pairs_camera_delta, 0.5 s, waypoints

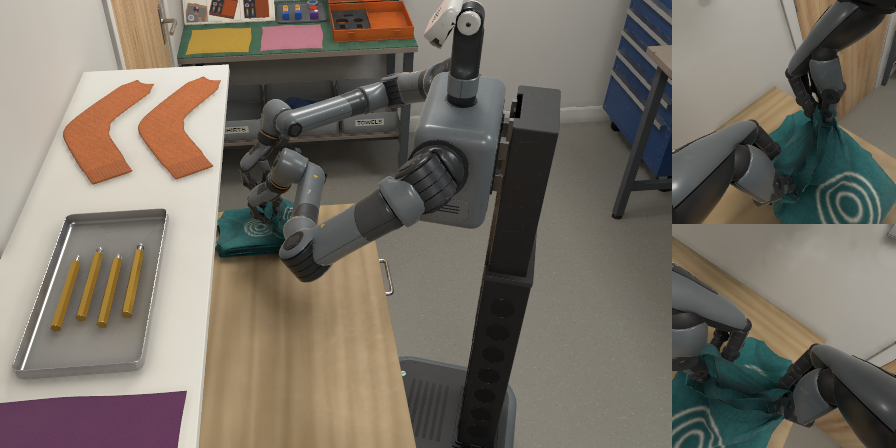R -216 -101 1933, 21 85 49, -96 28 -8, 1, tips 16 37 123, 24 53 125, 6 56 126, -13 48 121. L -181 -29 1863, 19 65 73, 98 -4 -21, 4, tips 15 -33 124, 24 -52 125, 6 -56 124, -12 -45 120. Base. Camera 1273, -2 -77 -64

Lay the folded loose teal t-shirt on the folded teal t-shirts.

R: position x=-27 y=+20 z=+16 rotation rx=+0.6 ry=+5.2 rz=-6.3 grip=-1 thumb thumb_x=+6 thumb_y=+38 thumb_z=-20 index index_x=-2 index_y=-23 index_z=-11 middle middle_x=+0 middle_y=-17 middle_z=-9 ring ring_x=+0 ring_y=+1 ring_z=-1 | L: position x=-23 y=+14 z=+9 rotation rx=+0.1 ry=+3.8 rz=-7.8 grip=-4 thumb thumb_x=+7 thumb_y=-40 thumb_z=-20 index index_x=-2 index_y=+26 index_z=-14 middle middle_x=+0 middle_y=+11 middle_z=-5 ring ring_x=+0 ring_y=+3 ring_z=-1
